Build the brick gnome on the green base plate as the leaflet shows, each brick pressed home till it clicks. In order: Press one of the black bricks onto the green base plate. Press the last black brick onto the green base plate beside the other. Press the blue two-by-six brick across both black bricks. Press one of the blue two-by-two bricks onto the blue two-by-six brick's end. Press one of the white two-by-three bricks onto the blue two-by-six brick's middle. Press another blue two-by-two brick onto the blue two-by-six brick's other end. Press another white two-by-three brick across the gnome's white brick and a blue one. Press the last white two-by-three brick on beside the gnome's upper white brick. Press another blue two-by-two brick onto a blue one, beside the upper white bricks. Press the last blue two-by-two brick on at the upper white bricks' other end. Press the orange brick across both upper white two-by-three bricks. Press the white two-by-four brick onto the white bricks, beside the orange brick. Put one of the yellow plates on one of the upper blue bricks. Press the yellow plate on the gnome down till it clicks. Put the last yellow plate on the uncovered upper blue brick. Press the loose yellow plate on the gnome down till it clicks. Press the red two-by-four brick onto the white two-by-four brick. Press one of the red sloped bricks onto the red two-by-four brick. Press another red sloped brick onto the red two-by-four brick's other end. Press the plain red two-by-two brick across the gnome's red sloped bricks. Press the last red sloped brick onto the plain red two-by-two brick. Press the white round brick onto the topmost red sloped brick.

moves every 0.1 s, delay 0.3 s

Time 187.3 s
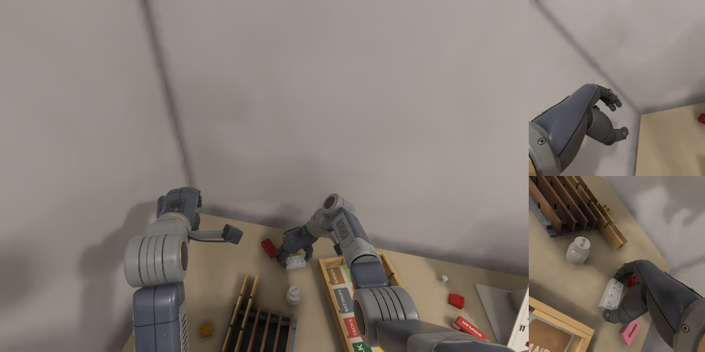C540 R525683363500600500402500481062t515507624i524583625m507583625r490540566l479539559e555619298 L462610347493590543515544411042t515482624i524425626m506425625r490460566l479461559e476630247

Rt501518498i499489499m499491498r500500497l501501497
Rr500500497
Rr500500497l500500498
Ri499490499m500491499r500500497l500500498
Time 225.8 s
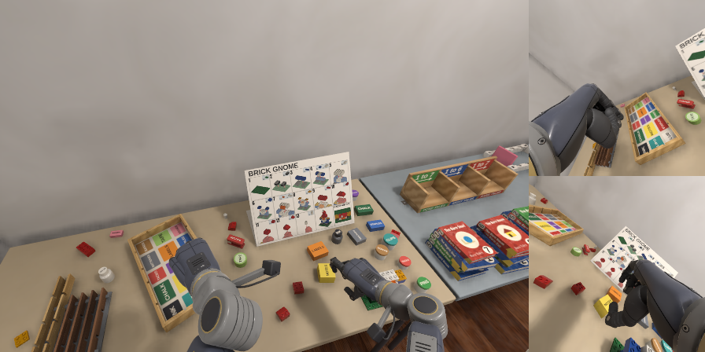C540 R552674342474590535448456573027t516518606i516576608m506544575r490541566l478539559e544635239 L464627328474590536551544426000t521456581i518453624m506456575r490460566l477462560e455635231

B506557539
B506551535
B505543529
B504533522
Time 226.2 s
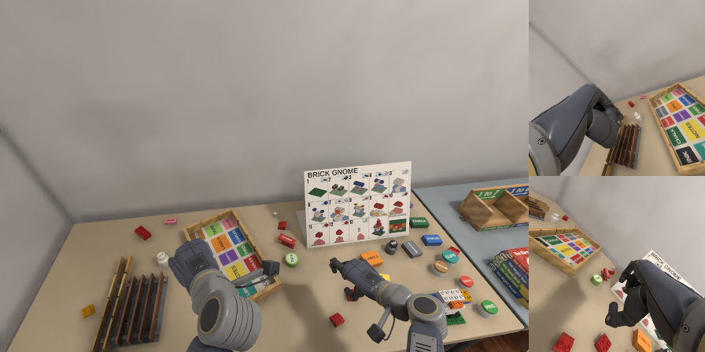C540 R555673342475590535448457573027t516518606i516576608m506544575r490541566l478539559e549635239 L466628328475590536552543426000t521456581i518453624m506456575r490460566l477462560e461635231

B503519514
B502508506
B504508506
B509519514
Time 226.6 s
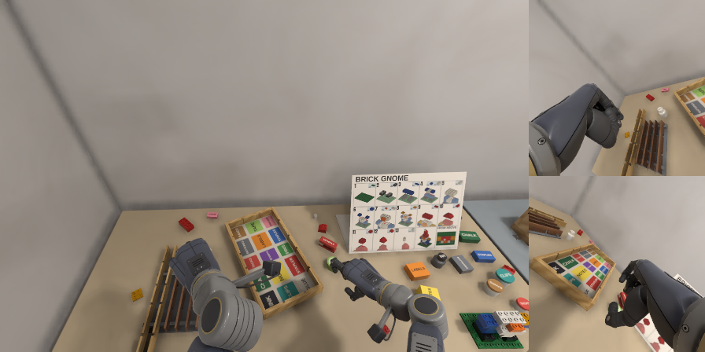C540 R556673342476590535448457574027t516518606i516576608m506544575r490541566l478539559e550635240 L467628328476590536552543426000t521456581i518453624m506456575r490460566l477462560e461635232

B514532524
B518544532
B521552537
B523556541
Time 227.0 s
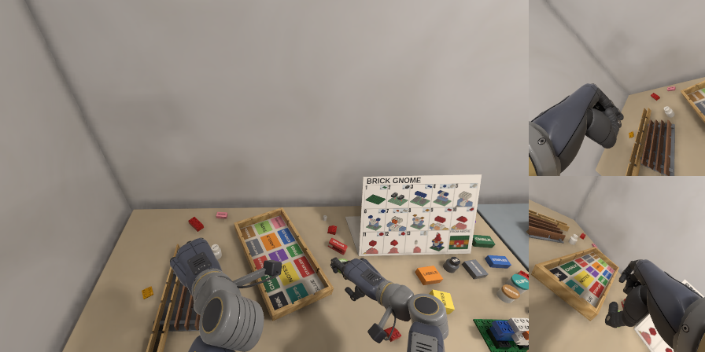C540 R553674343474590536448456573027t516518606i516576608m506544575r490541566l478539559e544635241 L465627328474590536551544426000t521456581i518453624m506456575r490460566l477462560e456635233

B524556542
B523554540
B520549536
B517541530
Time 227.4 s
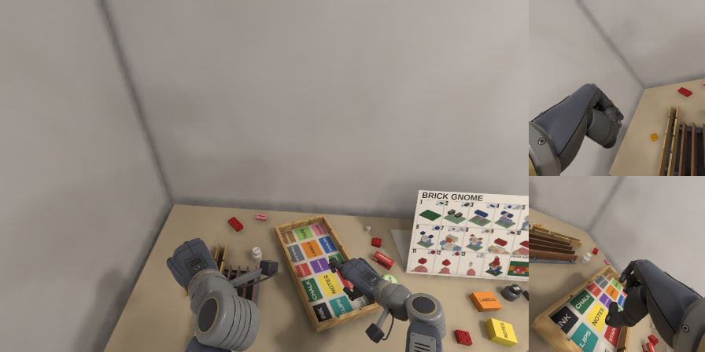C540 R554673342475590535447457573027t516518606i516576608m506544575r490541566l478539559e549635239 L465628328475590536552543426000t521456581i518453624m506456575r490460566l477462560e460635231

B513531523
B508519515
B503507506
hold
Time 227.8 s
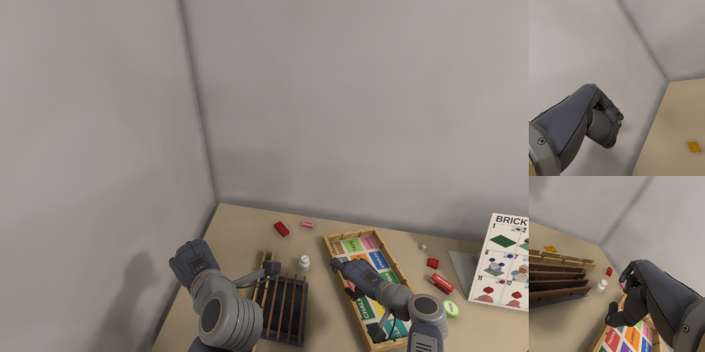C540 R555673342475590535448457574027t516518606i516576608m506544575r490541566l478539559e549635239 L466628327475590536552543426000t521456581i518453624m506456575r490460566l477462560e460635231

hold
hold
hold
hold
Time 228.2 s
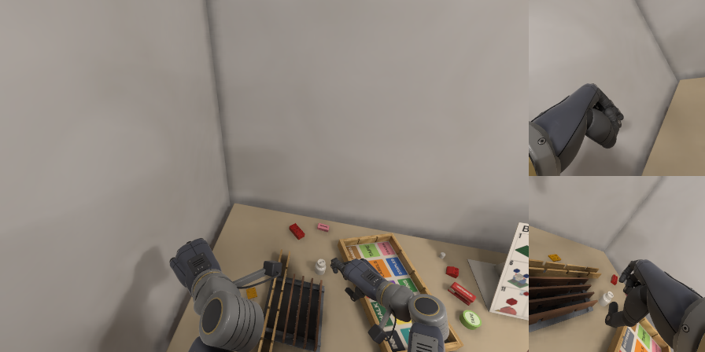C540 R556673342475590535448457574027t516518606i516576608m506544575r490541566l478539559e549635240 L467628328475590536552543426000t521456581i518453624m506456575r490460566l477462560e461635232

hold
hold
hold
hold
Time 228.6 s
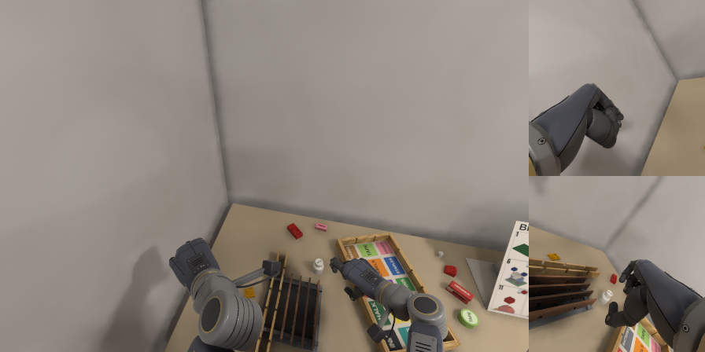C540 R555673342475590535448457573027t516518606i516576608m506544575r490541566l478539559e548635240 L466628328475590536552543426000t521456581i518453624m506456575r490460566l477462560e459635232

R485504501499501499500
R469509504497503498500
R457515505494505497500
R451518506493507496500
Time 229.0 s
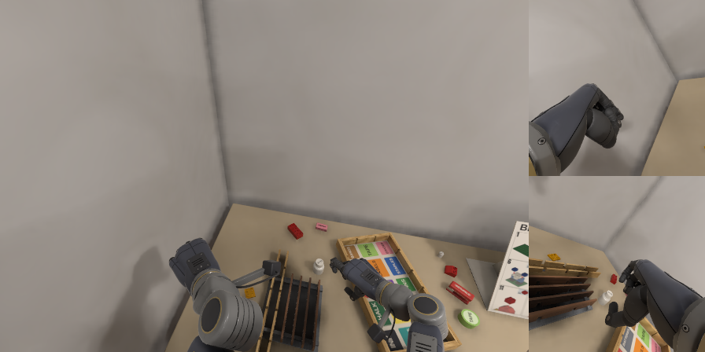C540 R555673342475590535448457573027t516518606i516576608m506544575r490541566l478539559e548635240 L466628328475590536552544426000t521456581i518453624m506456575r490460566l477462560e459635232

R447519507491508495500
R447519508490508494500
R449518508491509494500
R451517508491509495500
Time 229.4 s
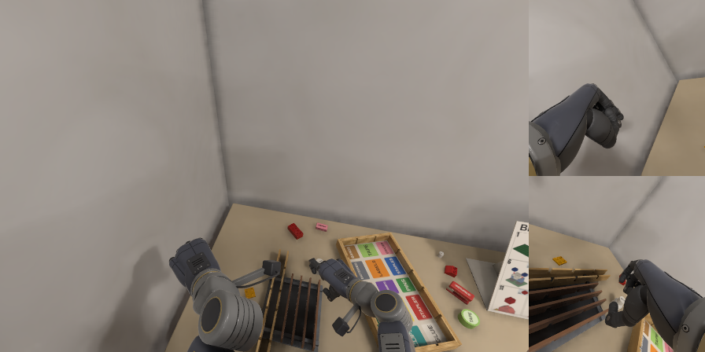C540 R538680344481594529451465580027t516518606i516576608m506544575r490541566l478539559e550634235 L466628328475590536552544426000t521456581i518453624m506456575r490460566l477462560e460635232

R451518508490509496500
R451520508490509496500
R453521508491509496500
R457521508492508497500
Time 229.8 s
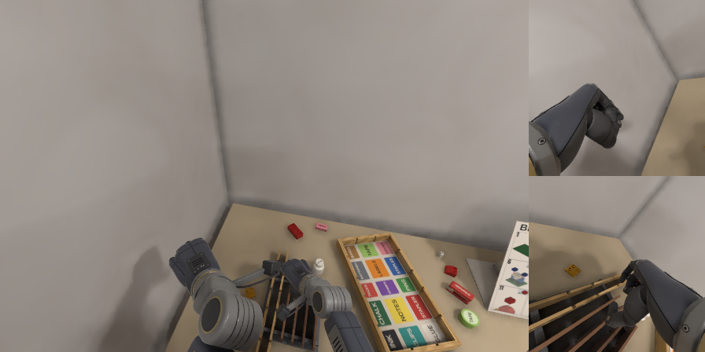C540 R516688347492598517459482589027t516518606i516576608m506544575r490541566l478539559e554636242 L466628328475590536552544426000t521456581i518453624m506456575r490460566l477462560e459635232

R467520505494506499500
R478518503497503500500
R489513500499501500500
R497508499
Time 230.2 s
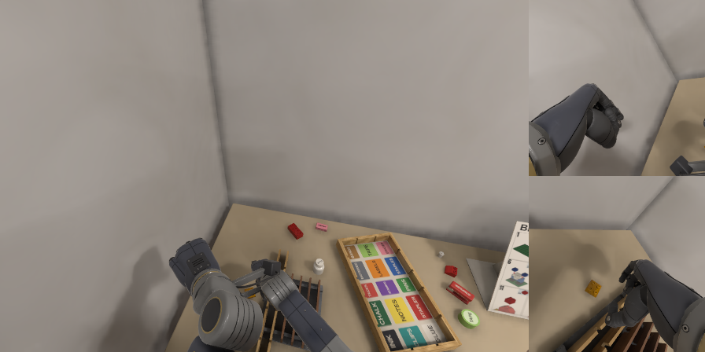C540 R496698351500600503470497595027t516518606i516576608m506544575r490541566l478539559e551635262 L466628328475590536552544426000t521456581i518453624m506456575r490460566l477462560e459635232

R500504499
hold
hold
hold
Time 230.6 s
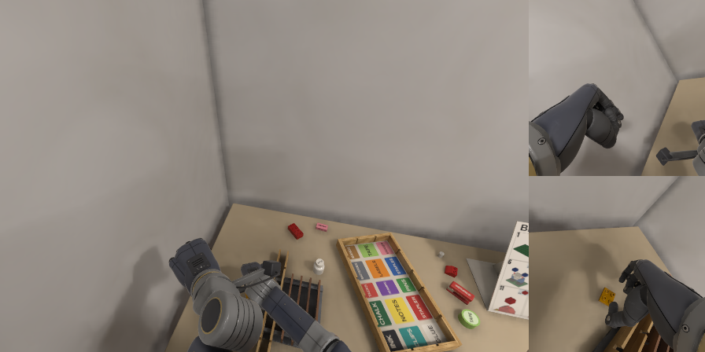C540 R490704351500600500472500596027t516518606i516576608m506544575r490541566l478539559e548634269 L466628328475590536552544426000t521456581i518453624m506456575r490460566l477462560e460635231

hold
hold
hold
R501500499
R501500500
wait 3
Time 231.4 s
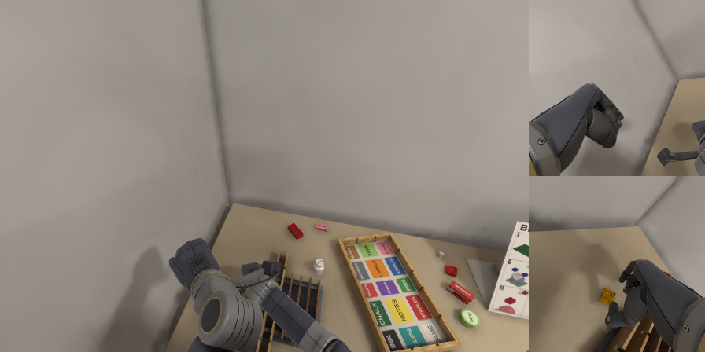C540 R490705351500600500472500596027t516518606i516576608m506544575r490541566l478539559e548634269 L466628328475590536552543426000t521456581i518453624m506456575r490460566l477462560e459635232

R501508497
R501516495
R501517496
R500514499
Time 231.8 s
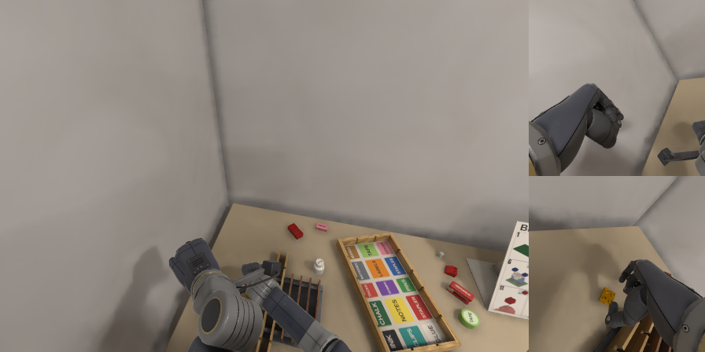C540 R490705351500600500472500596027t516518606i516576608m506544575r490541566l478539559e548634269 L466628328475590536552543426000t521456581i518453624m506456575r490460566l477462560e459635232

R500509500
R500504499
Ri500501500
R500502498499500500500
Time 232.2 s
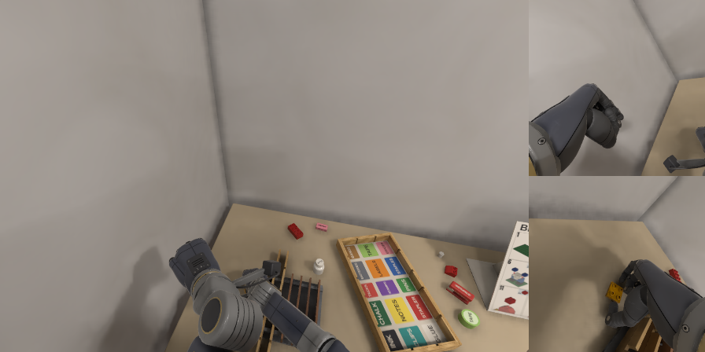C540 R490712350500600500472500596027t516518606i516576608m506544575r490541566l478539559e547633270 L466628328475590536552543426000t521456581i518453624m506456575r490460566l477462560e459635232

hold
Ri500501501
Rt500499500
hold
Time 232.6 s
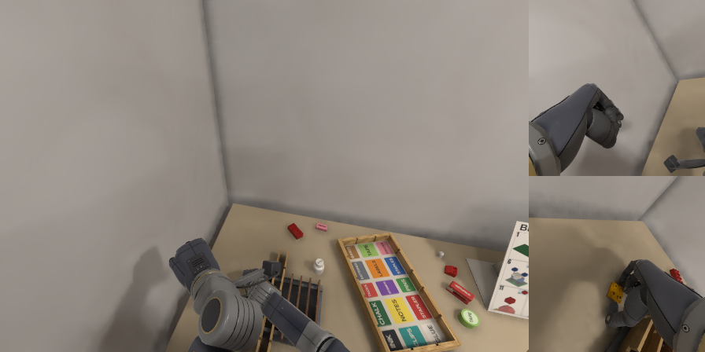C540 R490713351500600500472500596027t516518606i516576607m506544575r490541566l478539559e547633271 L466628328475590536552544426000t521456581i518453624m506456575r490460566l477462560e459635232

Rt500503500i500497501
Rt501504500i501496501
Rt501504500i501495501
Rt501503500i501495500
Ri500495500
Rt500502500i500495500
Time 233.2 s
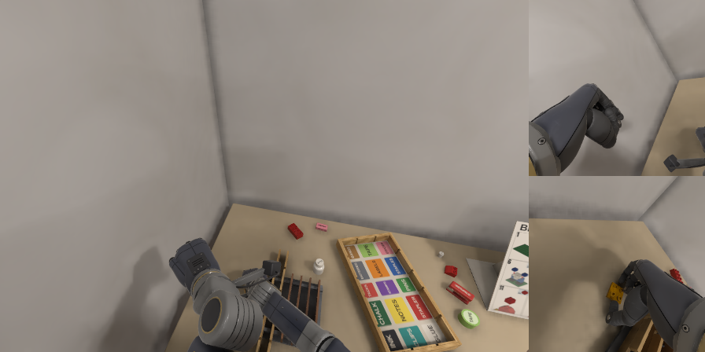C540 R490712351500600500472500596023t516521606i517573607m506544575r490541566l478539559e547633271 L466628328475590536552543426000t521456581i518453624m506456575r490460566l477462560e459635232

R501501498t499497500i500496501
Ri500496501
R501501498500500500500t500503499i500498499m500500499
Rt501509499i501495498m500500497r500500497l501500498
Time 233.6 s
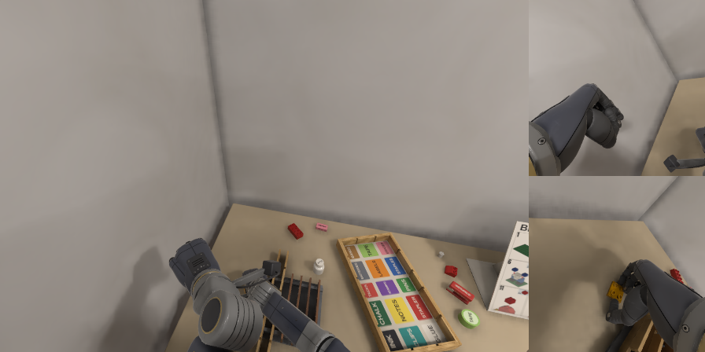C540 R490713351500600500472500596018t517523606i517568607m506544575r490541566l478539559e547633271 L466628328475590536552543426000t521456581i518453624m506456575r490460566l477462560e460635232

Rt501511498i501493497
Rm500500497r500500497l501501497
Rt501510497i502490496m500500497r500500497
Rt501509497m500500497r500500497l500500498
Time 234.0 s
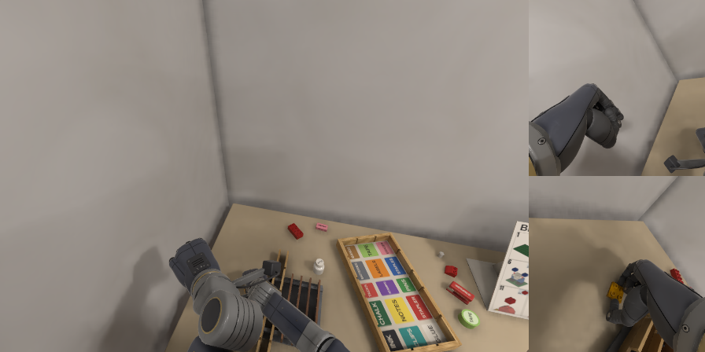C540 R490713351500600500472500596017t516523606i518566607m506544573r490541564l479539558e547633271 L466628328475590536552543426000t521456581i518453624m506456575r490460566l477462560e459635232

Ri502491496m500500497r500500497l500500498
R500500499
R501490499m500500497r500501497l500501498
R503478499
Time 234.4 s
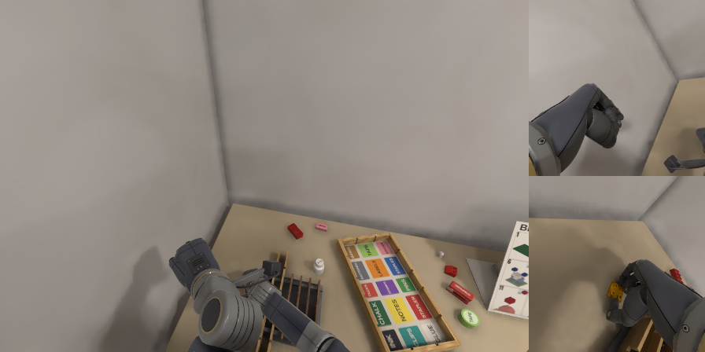C540 R490713351500600500472500596016t517524607i518566607m506544569r490540561l479540555e547633271 L466628328475590536552544426000t521456581i518453624m506456575r490460566l477462560e459635232

R509470497500499500500i501490496m500500497r500501498l500501498
R516468494500498500500
R526471492500497500500m500501498r499501498l500501498
R535477490500497500500
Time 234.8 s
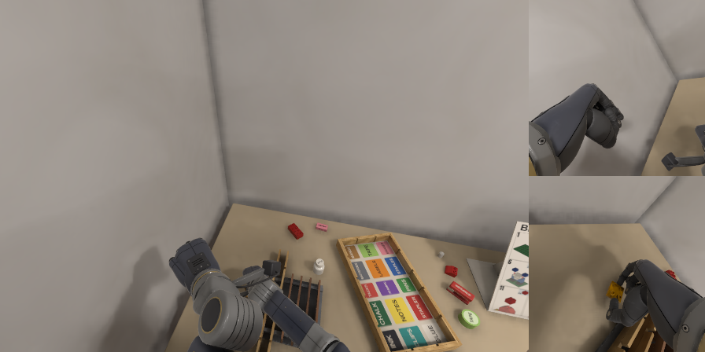C540 R491706350500600500472500596016t517525607i518567608m506544566r490541558l479541553e548634268 L466628328475590536552543426000t521456581i518453624m506456575r490460566l477462560e460635231

R544485488500497500500
R549490487500496500500
R551494486500496500500
R551497486500496499500
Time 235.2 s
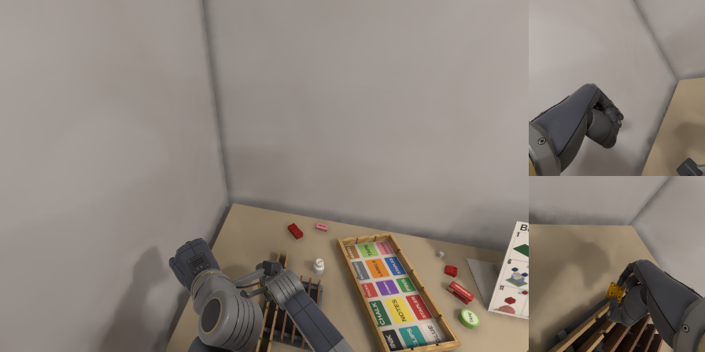C540 R504695347499600500468500595016t517525607i518567608m506545563r490542556l478542551e553636258 L466628328475590536552544426000t521456581i518453624m506456575r490460566l477462560e459635232

R548500487500497499500
R542500488500497499500
R533500491
R523500493
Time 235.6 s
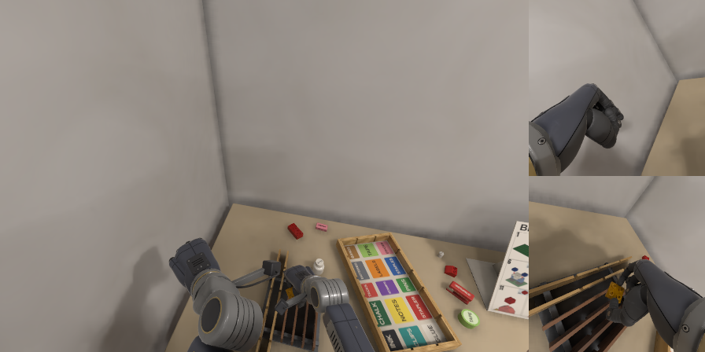C540 R526693342499600500463500593016t517525607i518567608m506545563r490542556l478542551e553636244 L466628328475590536552543426000t521456581i518453624m506456575r490460566l477462560e459635232

R512500496500499500500
hold
hold
hold
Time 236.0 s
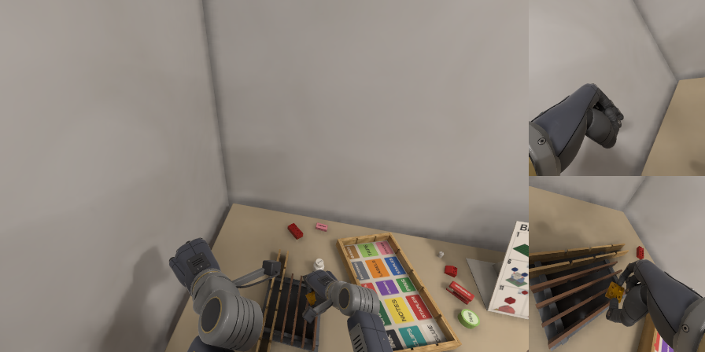C540 R539693338500600500461500592016t517525607i518567608m506545563r490542556l478542551e551635239 L466628328475590536552543426000t521456581i518453624m506456575r490460566l477462560e459635232

R499499499
B500499499
B501492491
B503478475
B505464459
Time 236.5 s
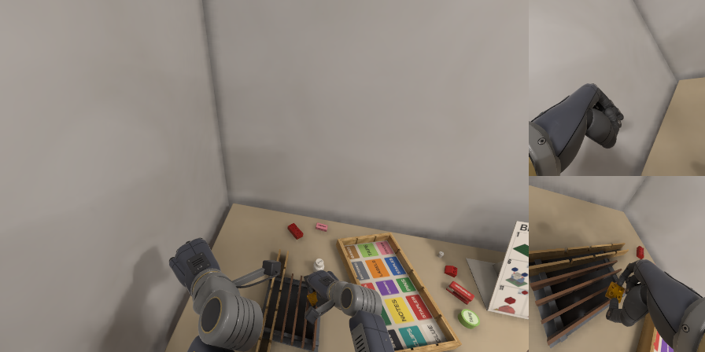C540 R539693338500600500461500592016t517525607i518567608m506545563r490542556l478542551e551635238 L466628328475590536552543426000t521456581i518453624m506456575r490460566l477462560e459635232

B506454447
B506449442
B505450443
B504457451
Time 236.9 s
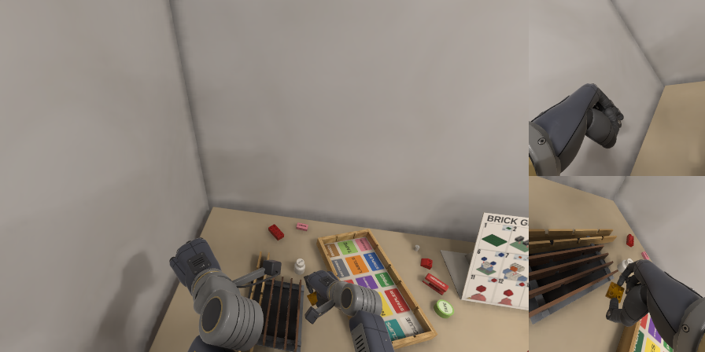C540 R541693339500600500461500592016t517525607i518567608m506545563r490542556l478542551e551635239 L467628328476590536552543426000t521456581i518453624m506456575r490460566l477462560e460635231

B503469464
Rt499509496m500500499r500501500 B502484481
B502492489
B507486482
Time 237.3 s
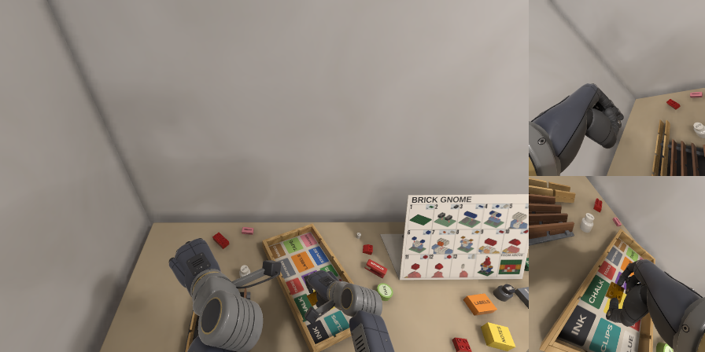C540 R538694337499600500461500592016t517525607i518567608m506545563r490542556l478542551e547635237 L465628327474590535551544426000t521456581i518453624m506456575r490460566l477462560e455635229

B513472465
B517458449
B519451441
B520450441
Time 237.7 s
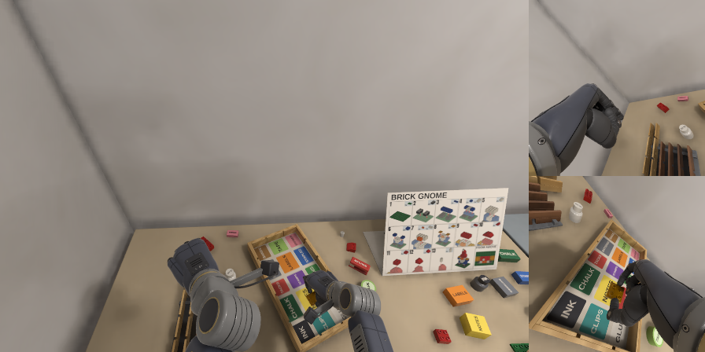C540 R541692339501600501461500592016t516525607i518567608m506545562r490543556l478542551e553635240 L467628329476590536552543427000t521456581i518453624m506456575r490460566l477462560e461635232

B517456448
B513468460
B507483478
B504493489
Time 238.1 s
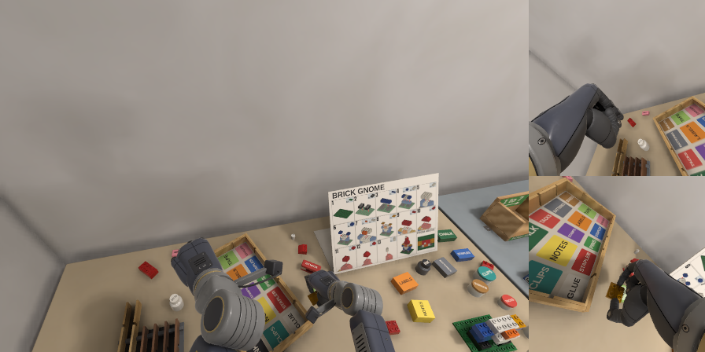C541 R538694337499600499461500592016t516525607i518567608m506545562r490543556l478542551e546635236 L466628327475590535551543426000t521456581i518453624m506456575r490460566l477462560e456635227

B508489483
B519477466
B528465451
B532458442
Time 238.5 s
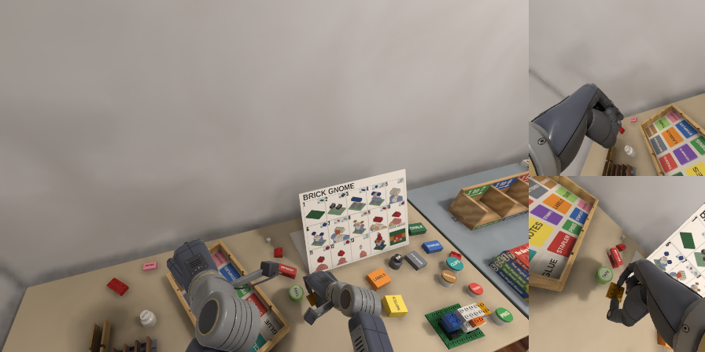C540 R538693338500600500461500592016t516525607i518567608m506545562r490543556l478542551e551635238 L465627328475590536552544426000t521456581i518453624m506456575r490460566l477462560e458635231

B532456441
B529461448
B521472461
B511486478
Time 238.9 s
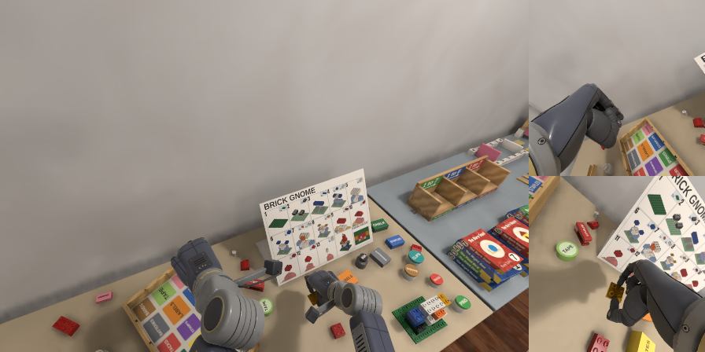C540 R540694338500600500461500592016t516525607i518567608m506545562r490543556l478542551e549635237 L467628328475590535552543426000t521456581i518453624m506456575r490460566l477462560e458635228

hold
hold
hold
hold
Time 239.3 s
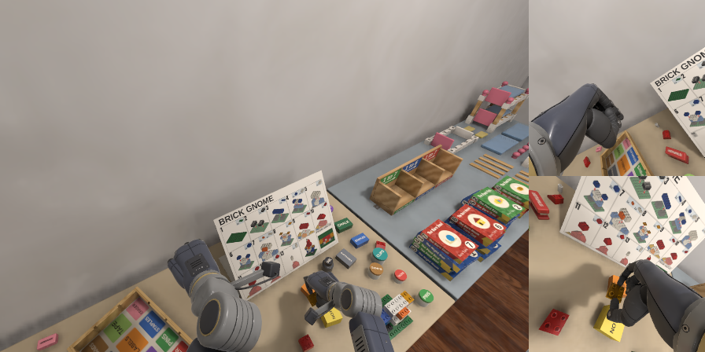C540 R538693337499600500461500592016t516525607i518567608m506545562r490543556l478542551e549635236 L465627327475590535552544426000t521456581i518453624m506456575r490460566l477462560e456635230

hold
hold
hold
hold
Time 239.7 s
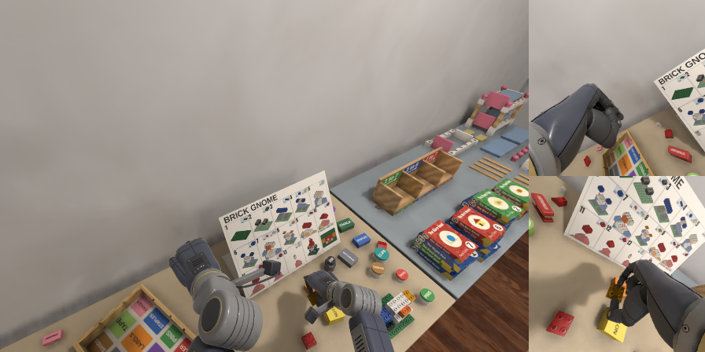C540 R540693339500600500461500592016t516525607i518567608m506545562r490543556l478542551e552635239 L466628328475590536552543426000t521456581i518453624m506456575r490460566l477462560e460635232

hold
hold
R509497498500499500500
R519493497500498500500
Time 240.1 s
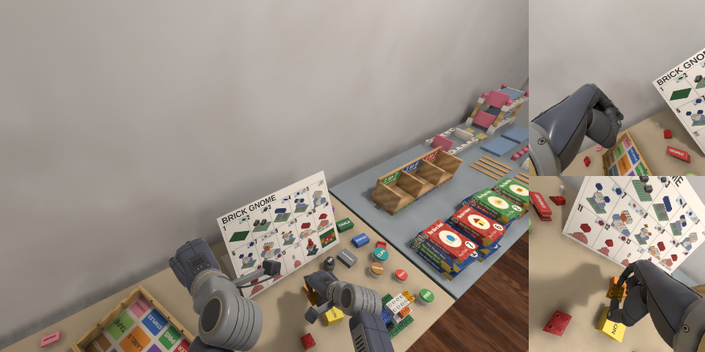C540 R539693338500600500461500592016t516525607i518567608m506545562r490543556l478542551e551635238 L466628328475590536552544426000t521456581i518453624m506456575r490460566l477462560e459635232

R533489493500497500500
R544486488500497500500
R549484486500496500500
R549484486500496499500
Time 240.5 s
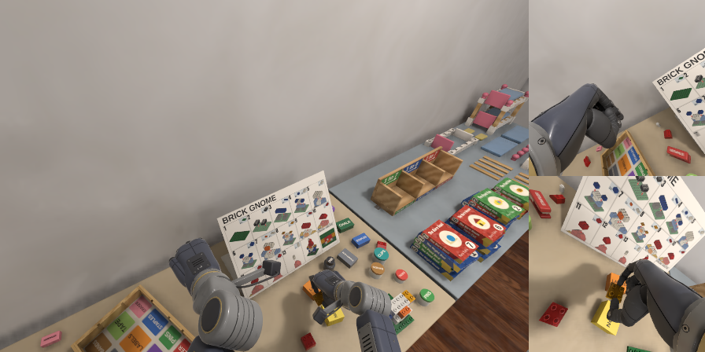C540 R545691337500600500459500591016t516525607i518567608m506545562r490543556l478542551e551635238 L466628328475590536552543426000t521456581i518453624m506456575r490460566l477462560e459635232

R550485487500496499500
R549487487500496500500
R543490488499497500500
R536494490499497500500
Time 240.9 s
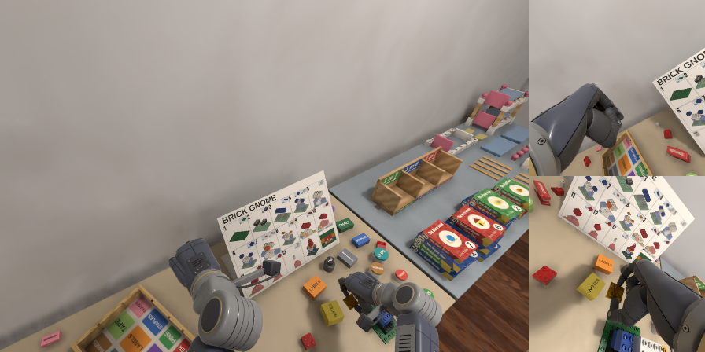C540 R566685332500600500454500589016t516525607i518567608m506545562r490543556l478542551e548635240 L466628328475590536552544426000t521456581i518453624m506456575r490460566l477462560e459635232

R526500492
R516505495
R507506497500500499500
R501505498
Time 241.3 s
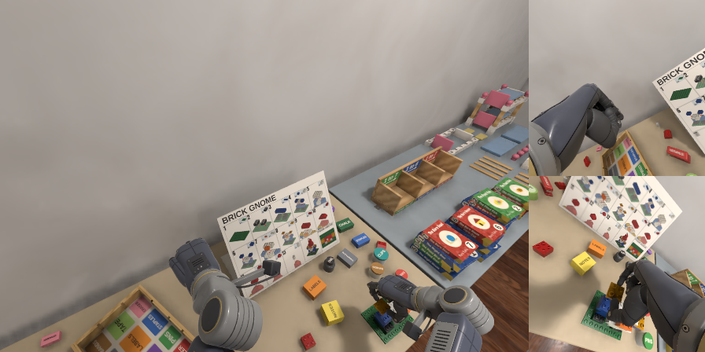C540 R584681328500600500450500586016t516525607i518567608m506545562r490543556l478542551e550636249 L466628328475590536552544426000t521456581i518453624m506456575r490460566l477462560e459635232

hold
hold
hold
hold
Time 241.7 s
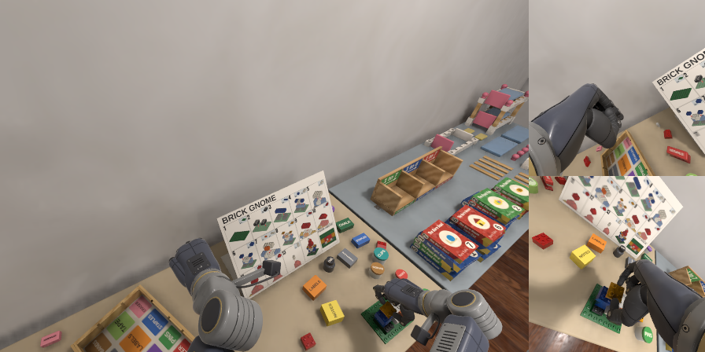C540 R587684327500600500449500586016t516525607i518567608m506545562r490543556l478542551e551636252 L466628328475590536552544426000t521456581i518453624m506456575r490460566l477462560e459635232

R500500499
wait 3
R499499499498501503500
R498500498496501506500
R499501498494501507500
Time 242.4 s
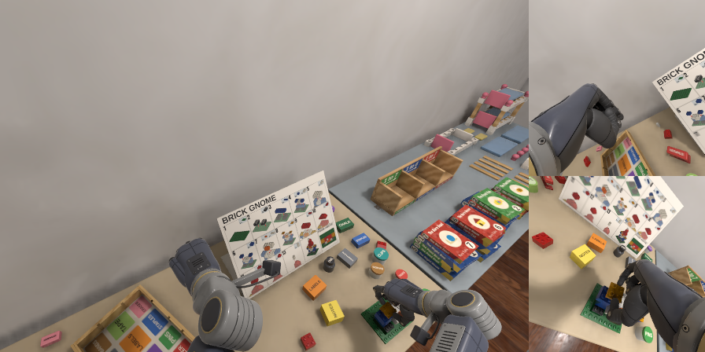C540 R587684327500600500449500586016t516525607i518567608m506545562r490543556l478542551e551636252 L466628328475590536552544426000t521456581i518453624m506456575r490460566l477462560e459635232

R499502499493502508500
R499503499495502507500
R500506499497501504500
R500509499
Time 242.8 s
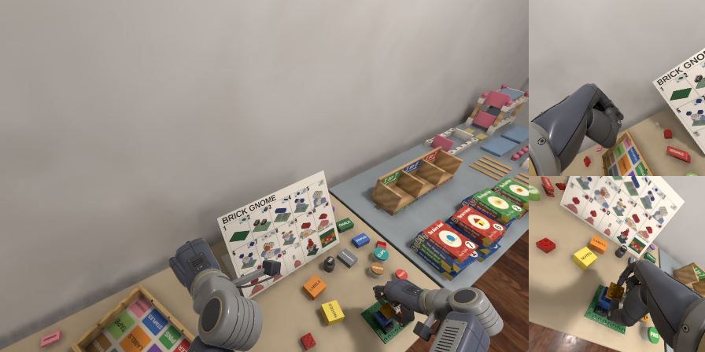C540 R586685326493600494450502587016t516525607i518567608m506545562r490543556l478542551e552636255 L466628328475590536552544426000t521456581i518453624m506456575r490460566l477462560e459635232

R501510500
R501507500500500500500
R500504500
R499503499
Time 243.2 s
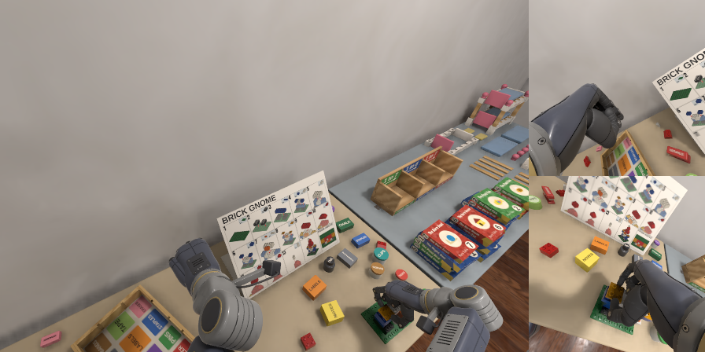C540 R586687326486598489452503588016t516525607i518567608m506545562r490543556l478542551e554636258 L466628328475590536552544426000t521456581i518453624m506456575r490460566l477462560e459635232

R499502498
hold
Rt501509495i501491497
hold
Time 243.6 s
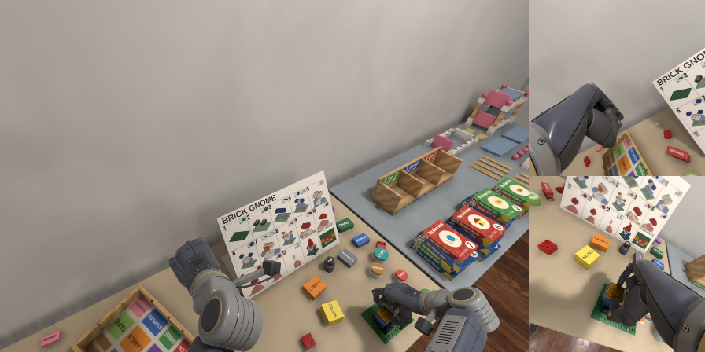C540 R587690326486598489452503588016t516525607i518567608m506545562r490543556l478542551e554636259 L466628328475590536552544426000t521456581i518453624m506456575r490460566l477462560e459635232

hold
Rt500506497i501492497
R499499500t500502499i500497499
Rt500499500i500501500
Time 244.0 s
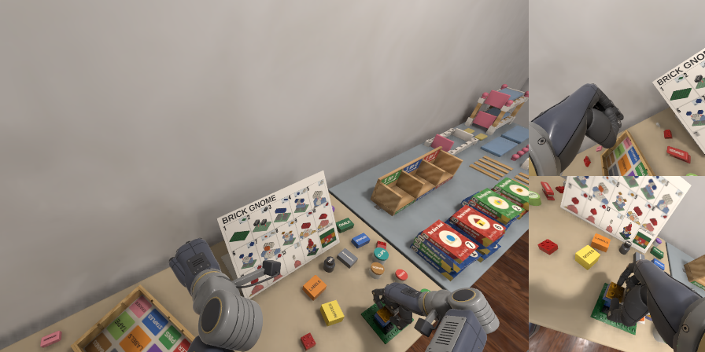C540 R587690326486598489452503588016t516525607i517567608m506545562r490543556l478542551e554636259 L466628328475590536552544426000t521456581i518453624m506456575r490460566l477462560e459635232

Rt500497500i500502500
Rt500496501i500504500
R500497499t499495500i499504499
R500489499t499493500i499508499m500499505r500498503l500498504
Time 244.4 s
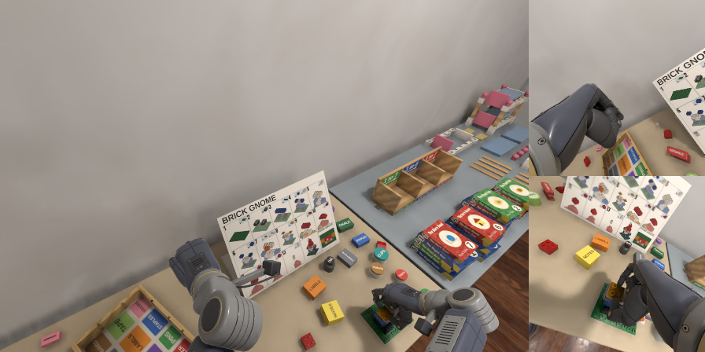C540 R586690326486598489452503588017t516525607i517568609m506545562r490543556l478542551e554636259 L466628328475590536552544426000t521456581i518453624m506456575r490460566l477462560e459635232

R500481498501500500500t499495500m500499506r500498506l500499503
R500479497506500500500t501497500m500501507r500499504l501498506
R500483497511501500500m500500506r500500502l501499504
R499488496514501500500m500499505r500500502l500500503
